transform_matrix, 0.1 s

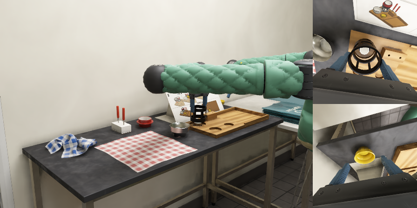R 933 -384 79, 1 48 -88, -100 0 -1, 92. L 738 69 106, 0 0 -100, 0 -100 0, 85. Base. Camera -407 1362 583, 73 -63 -25, -66 -75 -1
right matrix: 0.002 -1.000 0.007 0.933 -0.876 0.002 0.482 -0.384 -0.482 -0.006 -0.876 0.079; gripper: 0.092
left matrix: 1.000 0.002 -0.001 0.738 0.002 -1.000 0.004 0.069 -0.001 -0.004 -1.000 0.106; gripper: 0.085
base: 0.000 0.000 0.000

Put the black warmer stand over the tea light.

right matrix: 0.002 -1.000 0.007 0.933 -0.876 0.002 0.482 -0.382 -0.482 -0.007 -0.876 0.079
left matrix: 1.000 0.002 -0.001 0.738 0.002 -1.000 0.005 0.071 -0.001 -0.005 -1.000 0.106; gripper: 0.072
